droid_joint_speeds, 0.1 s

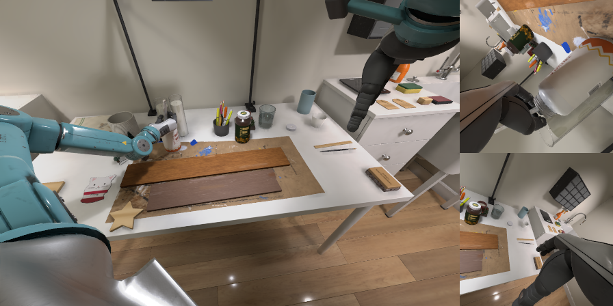R joints 130 6 -85 84 -99 93 -103, 526 35 395, 0 0 -100, 100 0 0, 96, tips 15 -12 123, 21 106 124, 4 106 125. L joints 2 90 -31 97 -51 -50 57, 512 652 166, 50 87 0, -87 50 0, 4, tips 15 -37 124, 21 -56 125, 4 -56 125. Torso joints 227. Camera 168 50 546, 59 44 -68, 60 -80 0

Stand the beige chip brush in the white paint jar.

[0.00, 0.00, 0.00, 0.00, 0.00, 0.00, 0.00, 0.00, 0.000, 0.000, 0.000, 0.000, 0.000, 0.000, 0.000, 0.000, 0.000, 0.00, 0.00, 0.00, 0.00, 0.00, 0.00, 0.00, 0.96, 0.000, 0.000, 0.000, 0.000, 0.000, 0.000, 0.000, 0.000, 0.000, 0.000]
